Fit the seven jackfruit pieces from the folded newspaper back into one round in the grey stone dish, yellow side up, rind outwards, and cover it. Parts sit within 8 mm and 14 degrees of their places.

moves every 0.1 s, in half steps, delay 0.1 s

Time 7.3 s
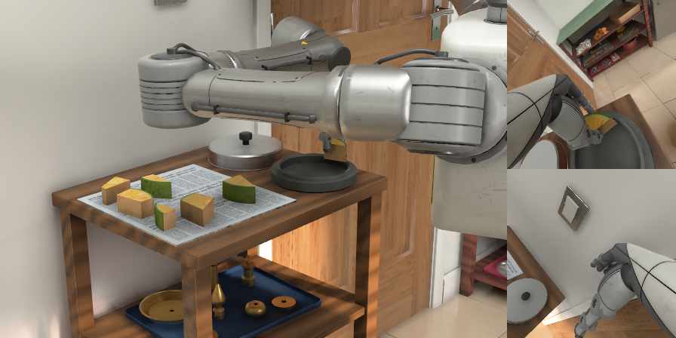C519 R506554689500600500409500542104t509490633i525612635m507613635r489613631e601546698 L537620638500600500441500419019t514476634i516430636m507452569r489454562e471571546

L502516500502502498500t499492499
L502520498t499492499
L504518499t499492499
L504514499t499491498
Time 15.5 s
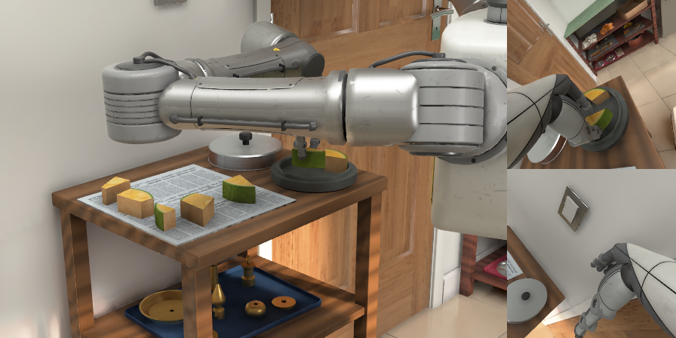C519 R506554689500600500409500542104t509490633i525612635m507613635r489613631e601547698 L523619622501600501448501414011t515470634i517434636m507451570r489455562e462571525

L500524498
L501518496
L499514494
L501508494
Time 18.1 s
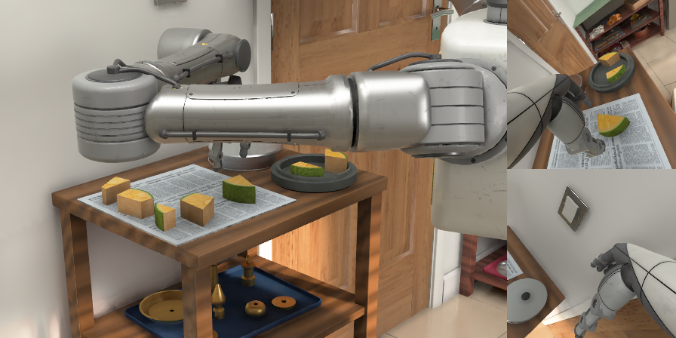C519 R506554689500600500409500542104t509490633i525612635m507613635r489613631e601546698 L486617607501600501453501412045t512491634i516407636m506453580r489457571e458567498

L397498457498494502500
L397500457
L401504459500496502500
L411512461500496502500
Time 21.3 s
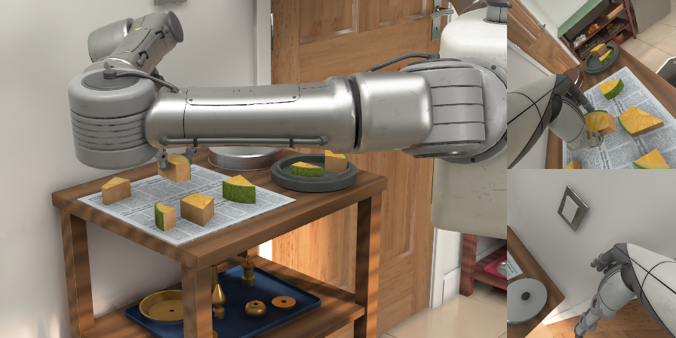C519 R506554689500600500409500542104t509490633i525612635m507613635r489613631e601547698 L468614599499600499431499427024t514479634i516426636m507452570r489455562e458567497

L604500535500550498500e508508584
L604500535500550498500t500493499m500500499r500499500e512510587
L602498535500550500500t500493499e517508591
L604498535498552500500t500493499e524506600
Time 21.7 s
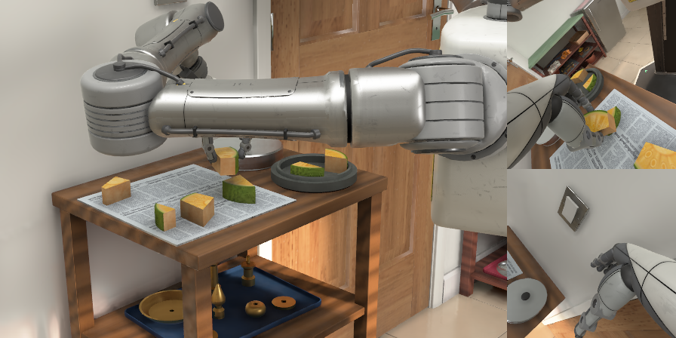C519 R506554689500600500409500542104t509490633i525612635m507613635r489613631e601546698 L490615607499600500410499457024t514479634i516426636m507452570r489455562e459568513

L602496535500550500500t500493499e531504604
L604500535500550498500t500493499e536506600
L602498535500550498500t500493499
L602500533500550500500t500493499
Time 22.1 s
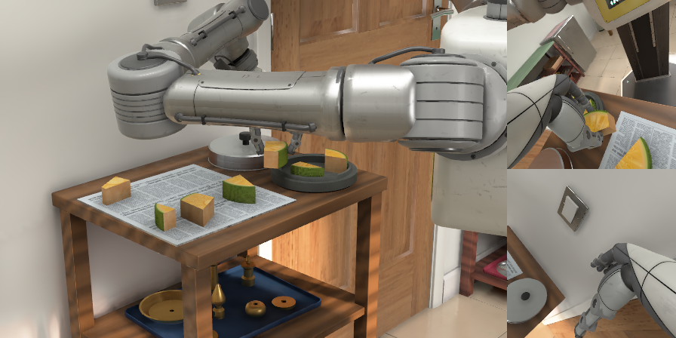C519 R506554689500600500409500542104t509490633i525612635m507613635r489613631e601547698 L514615616499600500400499498024t514479634i516426636m507452569r489454562e468569539

L596498534500546500500t500493499
L587504529500542500500t500493499
L562506519500530500500t500493499
L535506509500516500500t499493499
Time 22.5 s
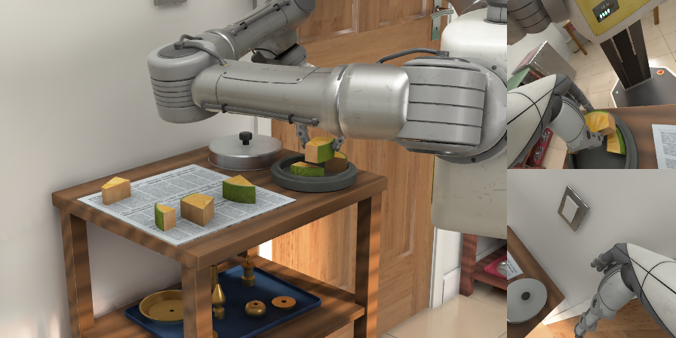C519 R506554689500600500409500542104t509490633i525612635m507613635r489613631e601547698 L532615623499600499404499527024t514479634i516426636m507452569r489454562e476570554

L514502502t499494499
Lt499494499
Lt499493499
Lt499493499
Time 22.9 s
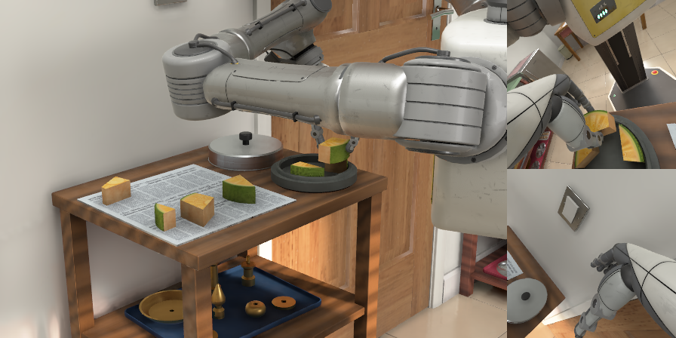C519 R506554688500600500409500541104t509490633i525612635m507613635r489613631e601547698 L536616625499600499406500534024t514479634i516426636m507452569r489454562e480570558

L500500498502502498500t499493499
L499506496503506496500t499493499
L497514495501510496500t499493499
L494520499500508498500t499493499
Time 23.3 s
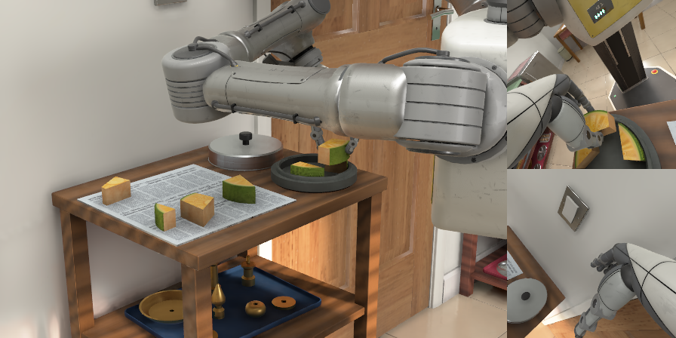C519 R506554689500600500409500542104t509490633i525612635m507613635r489613631e601547698 L536618624501600500408501538024t514479634i516426636m507452569r489454562e480572558

L493522503t499493499
L493520503t499493499e504508503
L496516501t499493499e505504507
L498514500t499493499e503504505
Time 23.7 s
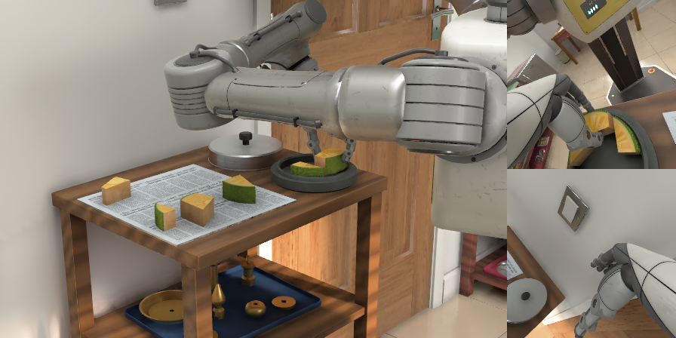C519 R506554689500600500409500542104t509490633i525612635m507613635r489613631e601547698 L534623625501600500408501539024t514479634i516426636m507452569r489454562e480574559

L503512496t499493499
L503508496t499493499
L503506496t499493499
Lt499493499
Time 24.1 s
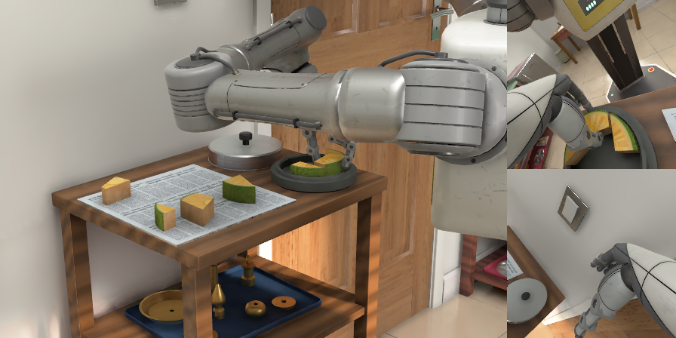C519 R506554689500600500409500542104t509490633i525612635m507613635r489613631e600547698 L534625625501600500408501539024t514479634i516426636m507452569r489454562e480575559

L501500496t499493499
Lt499493499
Lt499493499
Lt499495500i501505499
L503500496t499498500i500502500
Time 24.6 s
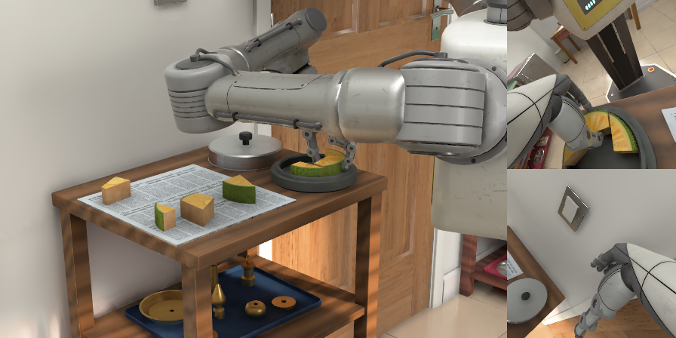C519 R506554689500600500409500542104t509490633i525612635m507613635r489613631e600547698 L534626625501600500408501539024t514479634i516426636m507452569r489454562e480576558

Lt500501500i500499500
L503500496
Lt500501500i500499500
L500498498i500499500
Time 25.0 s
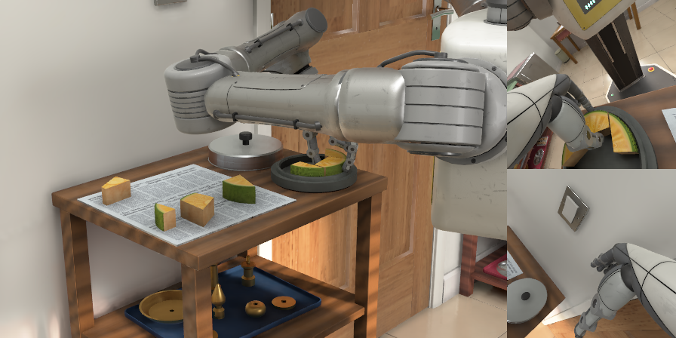C519 R506554689500600500409500542104t509490633i525612635m507613635r489613631e600547698 L535626625501600500408501539027t513481634i516424636m507452569r489454562e480576558

L500492498t500503500i500497500
L500480498t499506500i500492500m500501503r500501503
L497468493500498500500t499505500i500492500m500500506r500501505
L480460483500492500500t500502500m500501507r500501506
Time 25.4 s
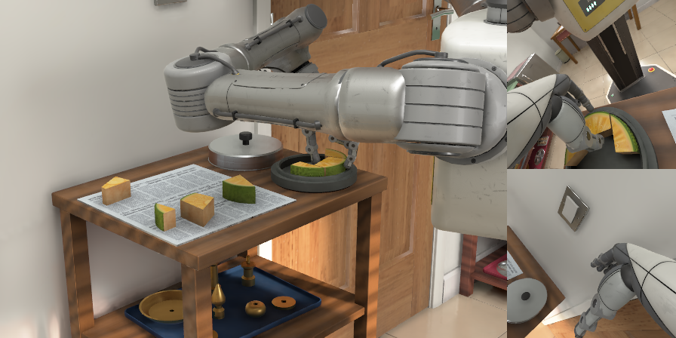C519 R506554689500600500409500542104t509490633i525612635m507613635r489613631e600547698 L535623625501600500408501539033t513485634i516419636m507453571r489455564e480575558

L460458470500482500500t500499500m500500507r500501505
L436470454500470500500t500498500r500501504
L420488442500462500500t500497500r500501503e441498405
L410498438500458500500m500500501e443500393
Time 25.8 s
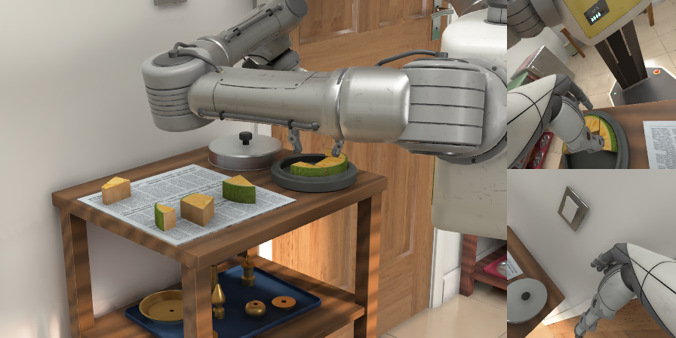C519 R506554689500600500409500541104t509490633i525612635m507613635r489613631e600547698 L524617618501600501403501524035t513485634i516415636m507453579r489456570e473572549

L408498436498456500500m500500501e451496392
L408498436498456500500
L408498436500458500500
L408500436500458500500
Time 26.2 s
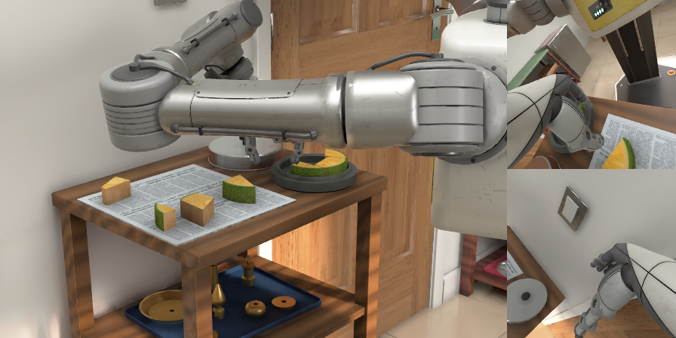C519 R506554689500600500409500542104t509490633i525612635m507613635r489613631e601547698 L505617605501600501400501492033t513483634i516415636m507453580r489456571e462571525

L410500436498458500500
L410498438498458500500e490494402
L410498436500458502500e496490402
L410498436500458502500e500488403
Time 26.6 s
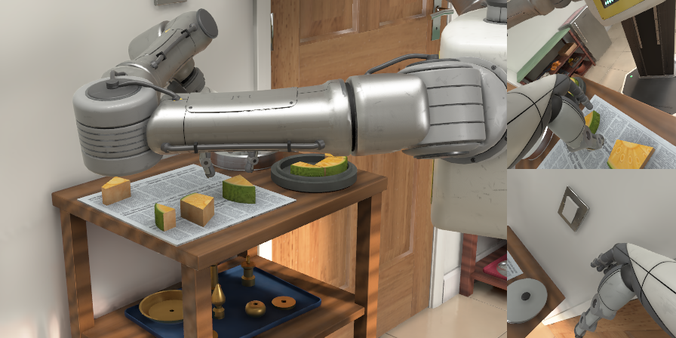C519 R506554689500600500409500541104t509490633i525612635m507613635r489613631e601547698 L486617592501600500408501462033t513483634i516415636m507453580r489456571e458571502

Re496502499 L410500436500458502500e505492412
L414506441500460500500e509496425
L423510446500464500500
L447518460500474502500
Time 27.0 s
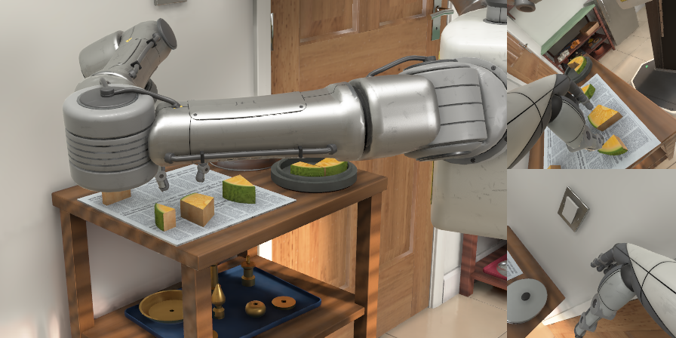C519 R506554688500600500409500541104t509490633i525612635m507613635r489613631e601546698 L467618580501600501423501436033t513483634i516415636m507453580r489456571e459569482

L469516477500484502500
L489510490
hold
hold
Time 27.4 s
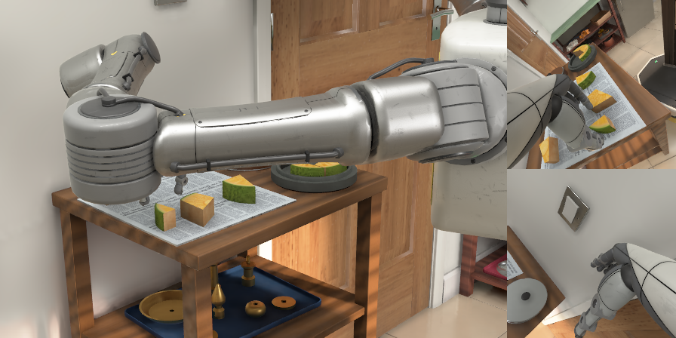C519 R506554688500600500409500542104t509490633i525612635m507613635r489613631e601547698 L461621575500600500430500429033t513483634i516415636m507453580r489456571e461570475

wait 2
L500504498t500498500i500504500
L500512498t501494500i500508500
L500526498t501491500i500511500
L502536498498500500500t502490500i500511500
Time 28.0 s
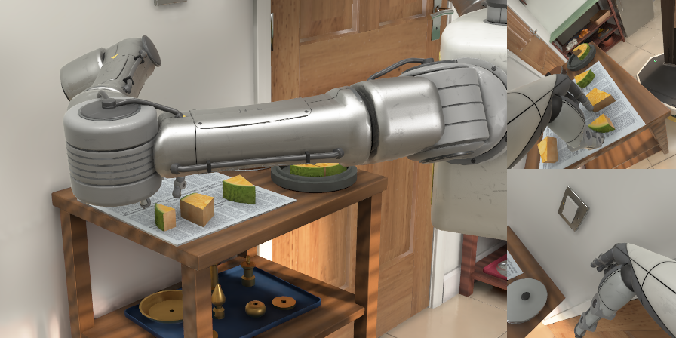C519 R506554688500600500409500542104t509490633i525612635m507613635r489613631e601547698 L461623575500600500430500429027t514480634i516420636m507453580r489456571e461571475

L502532498t502490500i501511499
L502520498t502490500i501511499
Lt501490500i500506500
Lt500500499i499500500
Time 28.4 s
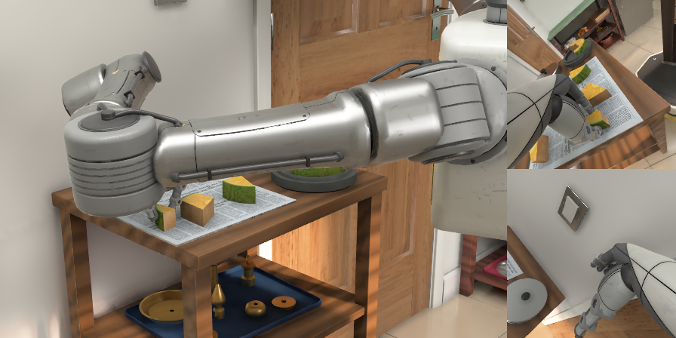C519 R506554688500600500409500541104t509490633i525612635m507613635r489613631e601547698 L461628575500600499430500429010t515469635i517432636m507453580r489456571e461574475

Lt500497498i501504498m500500499r500500499
Lt500496498i501507497m500500496r500500497
Lt500493499i501508498
L500494498t500493499i500506499m500500496r500500497
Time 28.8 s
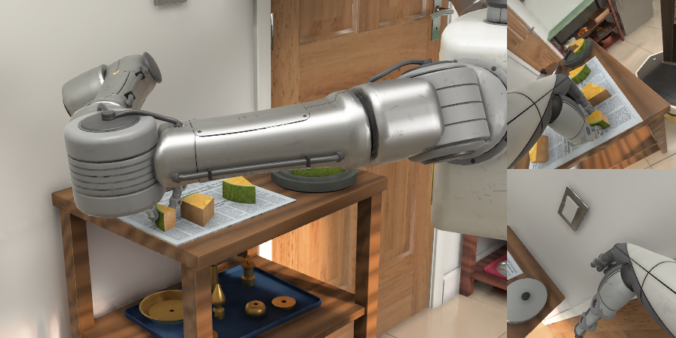C519 R506554689500600500409500542104t509490633i525612635m507613635r489613631e601547698 L461628575500600499430500429010t515469634i517434635m507453578r489456569e461574475

L500482498t500493499m500500497r500500497
L502464498t500493498m500500497r500500497
L511442508t500494498i501506498m500500497r500500497
L521428519e493462517
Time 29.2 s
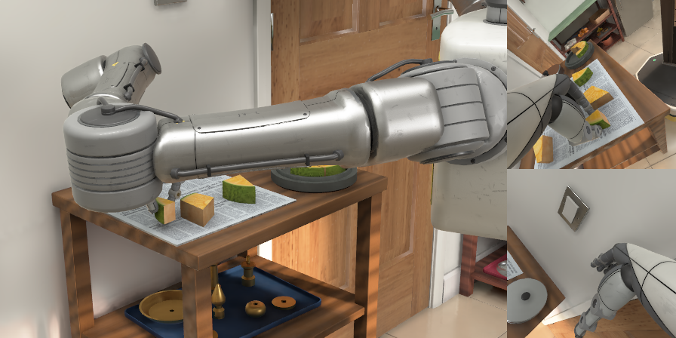C519 R506554688500600500409500542104t509490633i525612635m507613635r489613631e601547698 L461624575500600499430500429009t515468634i517433635m507453574r489456566e461573475

L544444543500502500500t500494499m500500497r500499498e490470539
L564474562500504500500t500494499r500499498e488488557
L578494574500504500500t500494499m500499498r500499498e490500571
L582498579502504500500t500493499r500499499e491504575
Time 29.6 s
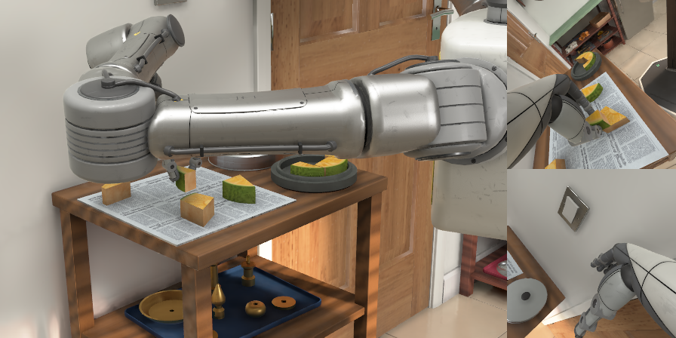C519 R506554688500600500409500542104t509490633i525612635m507613635r489613631e601547698 L471614586500600499429499430009t515469634i517434635m507453571r489455563e459567483

L582498579502504500500t500493499r500499499e494504580
L582498579502504500500t500493498e498504585
L583498579502504500500t500494498e503506589
L583498579502504500500t500494498e508504594
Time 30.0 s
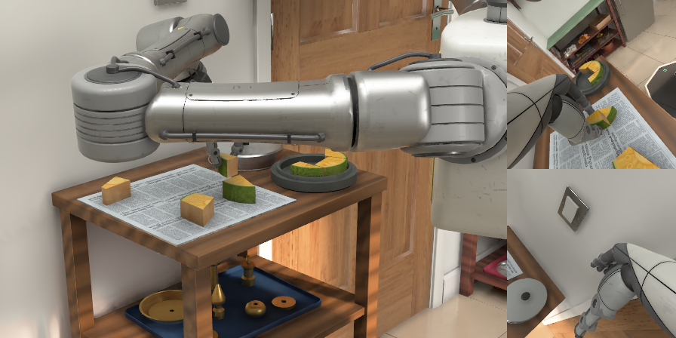C519 R506554689500600500409500542104t509490633i525612635m507613635r489613631e601546698 L488615603500600499427499432009t515468634i517434635m507452570r489454562e458566500

L581498581502504498500t500494499e512500595
L580500578502504498500t500494499
L578500576502504500500t500494499
L573502567t500494498
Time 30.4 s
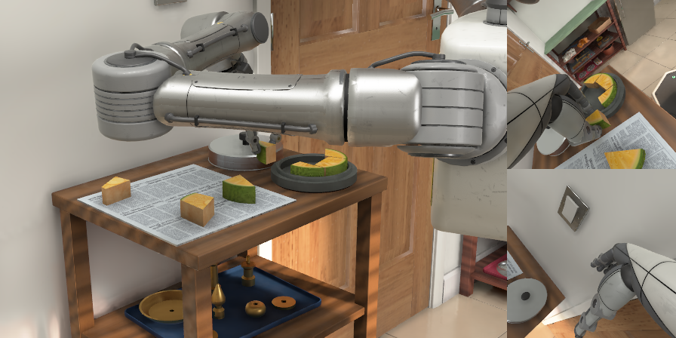C519 R506554689500600500409500542104t509490633i525612635m507613635r489613631e601547698 L505615620500600499424499435010t515469634i517434635m507452570r489454562e461566520

L554504548502502500500t500494498
L530506527t500494498
Lt500494499
L502502500t499494499
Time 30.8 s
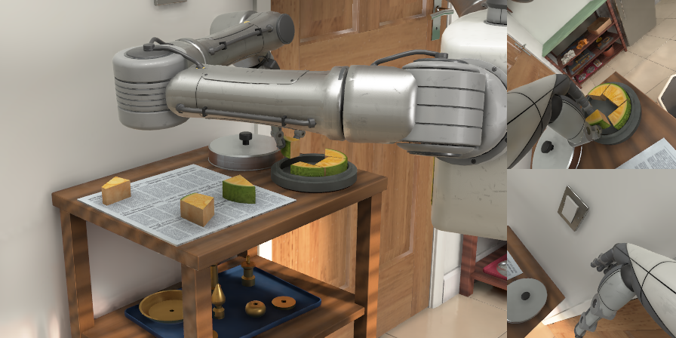C519 R506554689500600500409500542104t509490633i525612635m507613635r489613631e601547698 L515616630500600499424499436010t515469634i517434635m507452570r489454562e465567533

L500500498t499494499
Lt499494499
Lt499494499
L500508498502502500500t499494499
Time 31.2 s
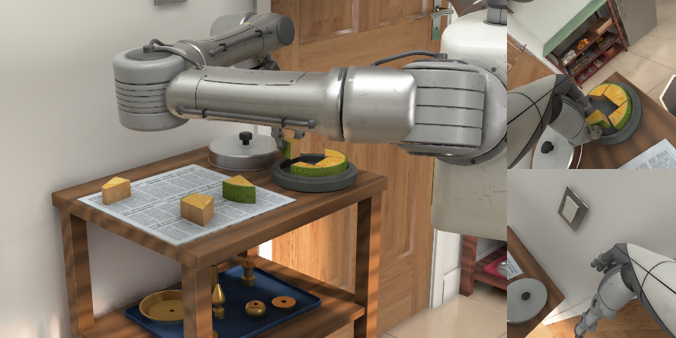C519 R506554689500600500409500542104t509490633i525612635m507613635r489613631e601547698 L515616630500600499424500435010t515469634i517434635m507452570r489454562e465567533

L500520498502506502500t499494498
L501526496t499493498
L501524496t499494498
L503522496500498500500t499494499
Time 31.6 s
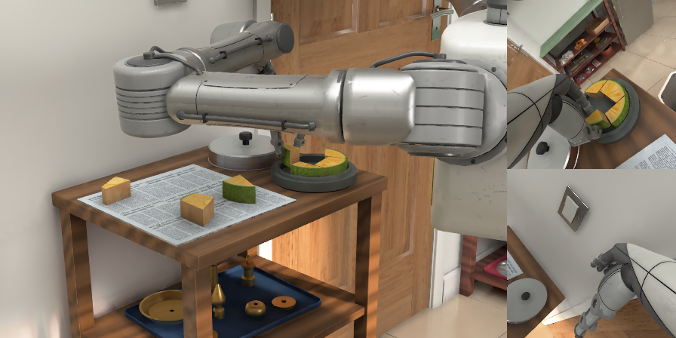C519 R506554689500600500409500542104t509490633i525612635m507613635r489613631e601547698 L514621630499600500422499437010t515469634i517434635m507452570r489454562e465570534

L501520494500496500500t499494499
L501516494500494500500t499494499
L499510494t499494498e499500496
Lt499494498
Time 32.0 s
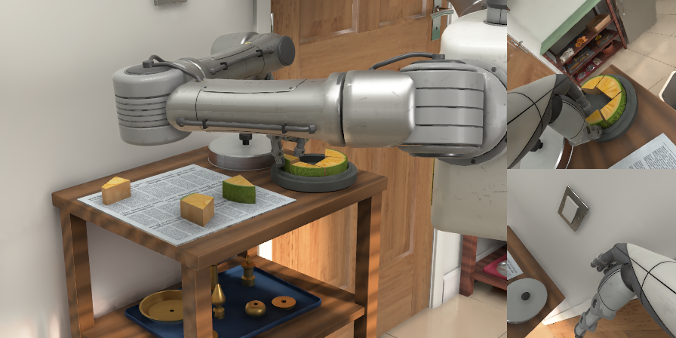C519 R506554689500600500409500542104t509490633i525612635m507613635r489613631e601547698 L514625629499600500424499435010t515469634i517434635m507452570r489454562e465572532

Lt499494498
Lt499494499
Lt499494499
L500498498t499495499i501504499
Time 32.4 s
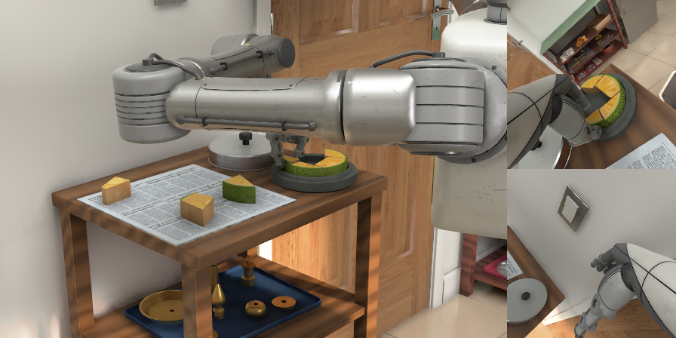C519 R506554689500600500409500542104t509490633i525612635m507613635r489613631e601546698 L514625629499600500424499435010t515469634i517434635m507452570r489454562e465572532

L500500498t500498500i500501500
L501500496500498500500t500500499i500499500
L501502496t500501500
Li500499500
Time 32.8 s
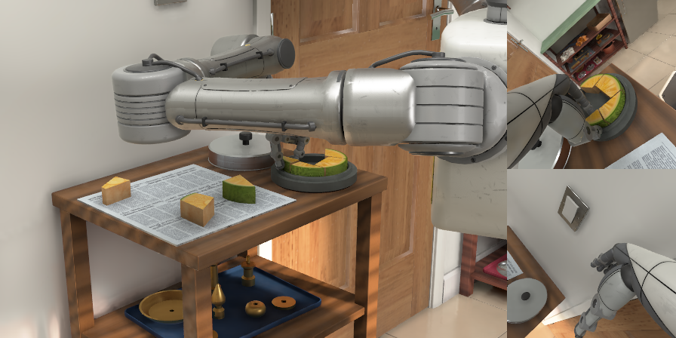C519 R506554689500600500409500542104t509490633i525612635m507613635r489613631e601546698 L514626629499600500424499434011t515469634i517432635m507452570r489454562e465572532

L500498498t500501500
L500490498t500503500i500497500
L502478498t499506500i500492500m500500502r500501503
L501466496500496500500t498509500i499489500m500501505r500501505
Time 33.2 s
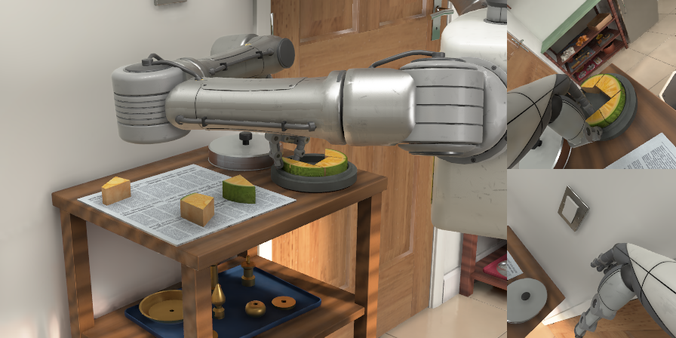C519 R506554689500600500409500542104t509490633i525612635m507613635r489613631e601546698 L514624629499600500424499434016t515473634i517429635m507452570r489455562e465571532

L495460491500480500500t498511500i499487500m500500505r500501506
L488460486500460500500t498512500i500488500m500500506r500501506
L483474481502440500500t498511500i500489500m500500505
L479490477500428500500t499507500m500501504r500501503
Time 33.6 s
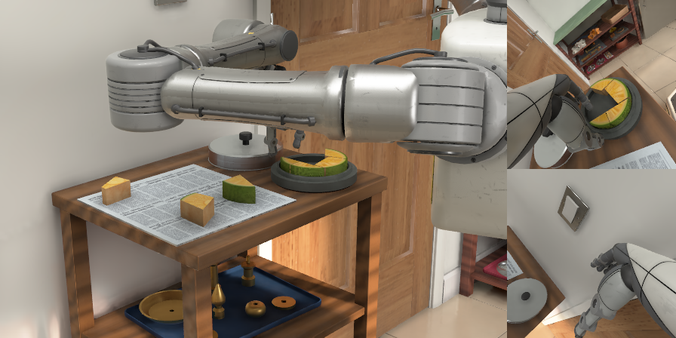C519 R506554689500600500409500541104t509490633i525612635m507613635r489613631e601546698 L512617627499600499444499417038t512487634i516413635m507452578r489456570e462565526

L479498475500420500500t500503500
L479500475500418500500
L479498477502418500500
L477500476500418500500
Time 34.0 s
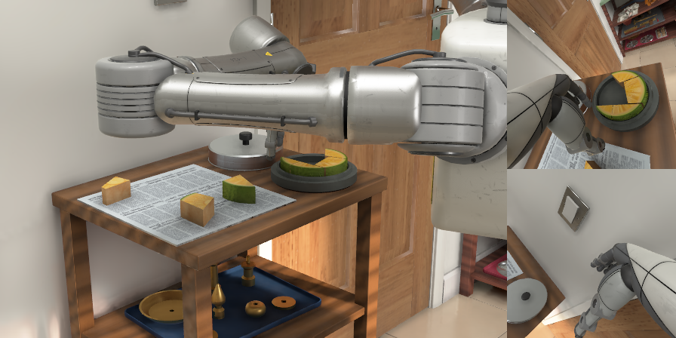C519 R506554689500600500409500541104t509490633i525612635m507613635r489613631e601546698 L507617622500600499499499400042t512490634i516410635m507453580r489457571e461568520

L477500476500418502500
L477500476500418502500
L479500477500420502500
L477500474500418500500
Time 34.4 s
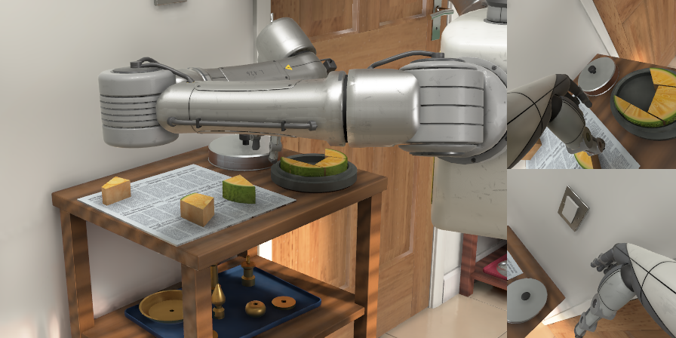C519 R506554689500600500409500542104t509490633i525612635m507613635r489613631e601546698 L502617618500600500555500417042t512490634i516409635m507453580r489457571e462571524

L477498474498418502500e514488544
Re496502499 L477500474498420502500e515440549
L479500477498420502500e521396550
L477498476498418502500e527382548
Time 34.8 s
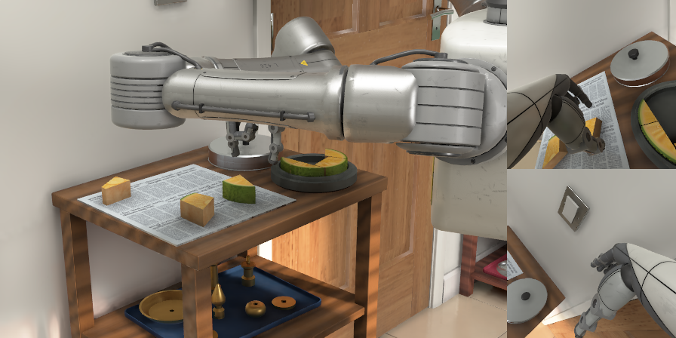C519 R506554689500600500409500541104t509490633i525612635m507613635r489613631e601547698 L498617614500600501589500454042t512490634i516409635m507453580r489457571e464567531

L477496474498418500500e537378548
L477498474498418500500e546382547
L477504474498420500500e550398546
L479508477498428500500e543436541
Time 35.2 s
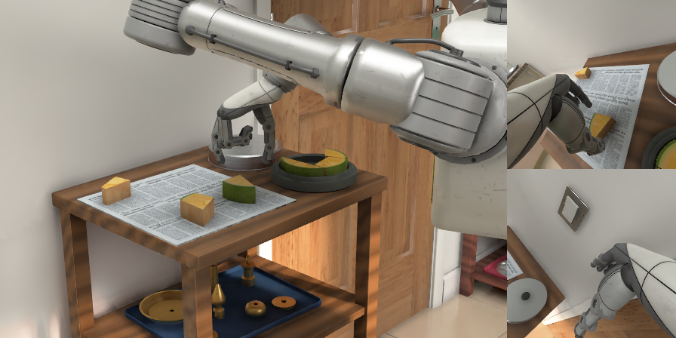C519 R506554689500600500409500542104t509490633i525612635m507613635r489613631e601546698 L493617609500600501599500512042t512490634i516409635m507453580r489457571e471543539

L486512482498448500500e524478528
L494516489498470500500
L497512493498486500500
hold
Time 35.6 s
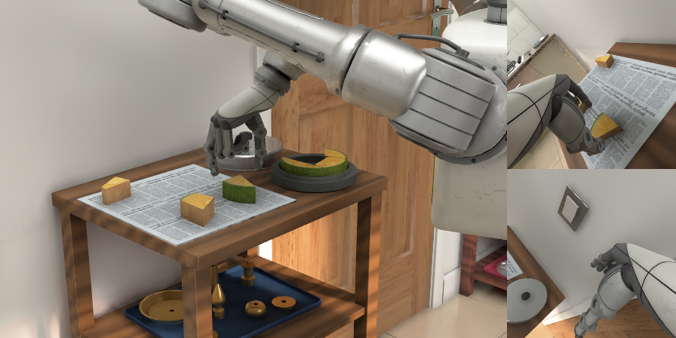C519 R506554689500600500409500542104t509490633i525612635m507613635r489613631e601546698 L490620606500600501590500543042t512490634i516409635m507453580r489457571e476535545

hold
hold
L502504498t500499500i500502500
L502512498500502500500t501496500i500505500
L502526498t501493500i500509500
